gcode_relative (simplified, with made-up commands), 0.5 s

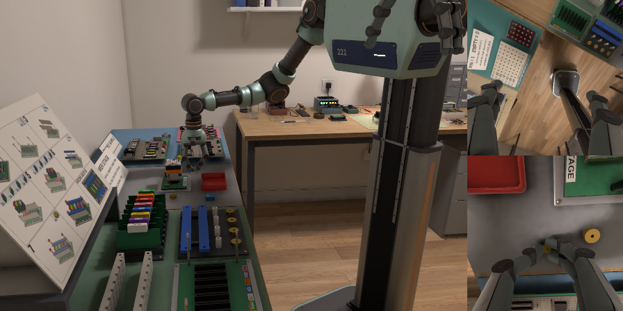R 435 -465 17, 0 0 -100, 92 -39 0, 3, tips 0 -10 146, 12 8 147, -12 10 146. L 410 362 495, 0 0 -100, 0 -100 0, 126, tips 0 75 145, 12 -74 147, -12 -74 147. Base. Camera 948 782 526, -45 -83 -33, -88 48 0

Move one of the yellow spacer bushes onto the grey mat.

T1 G91 G1 X0.5 Y-0.4 Z8.1 A0.0 B0.0 C0.0 S11.0
T1 M100 (thumb) 0.0 -8.3 1.6
T1 M100 (index) 0.0 8.4 1.6
T1 M100 (middle) 0.0 6.2 0.6
